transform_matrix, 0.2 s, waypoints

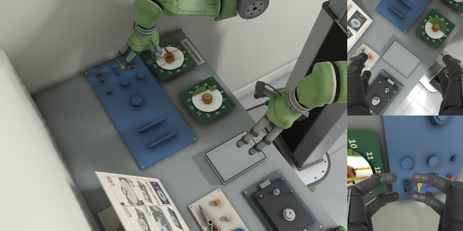R 517 -241 49, 19 -3 -98, 97 14 18, 23, tips 18 -20 130, 18 19 130, -18 18 130, -18 -19 130. L 347 164 212, 31 -28 -91, -71 -70 -2, 126, tips 18 74 147, 18 -74 147, -18 -74 147, -18 74 147. Base. Camera 718 499 1054, -20 -45 -87, -92 39 1
right matrix: -0.130 0.973 0.188 0.517 0.990 0.138 -0.027 -0.241 -0.052 0.183 -0.982 0.049; gripper: 0.023; thumb: 0.018 -0.020 0.130; index: 0.018 0.019 0.130; middle: -0.018 0.018 0.130; ring: -0.018 -0.019 0.130
left matrix: 0.635 -0.709 0.306 0.347 -0.650 -0.705 -0.285 0.164 0.418 -0.018 -0.908 0.212; gripper: 0.126; thumb: 0.018 0.074 0.147; index: 0.018 -0.074 0.147; middle: -0.018 -0.074 0.147; ring: -0.018 0.074 0.147
base: 0.000 0.000 0.000

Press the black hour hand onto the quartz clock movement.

right matrix: -0.135 0.990 0.037 0.527 0.991 0.135 -0.005 -0.241 -0.010 0.036 -0.999 0.032; ring: -0.018 -0.018 0.130
left matrix: 0.635 -0.709 0.305 0.347 -0.650 -0.705 -0.285 0.164 0.417 -0.017 -0.909 0.212
